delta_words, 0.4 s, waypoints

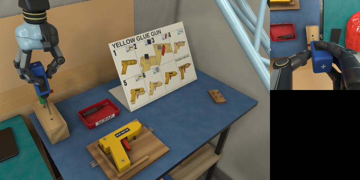R -304 391 605, -14 99 -3, -84 -14 -52, 36, tips 0 -20 173, 30 14 175, 0 39 179, -30 15 176. Camera 1407, 0 60 80, 100 1 0

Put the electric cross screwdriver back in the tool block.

R down 24 near 3 tipnear 1 ccw 3 tipright 1 close 15t500515494i500498499m500476495r500499500
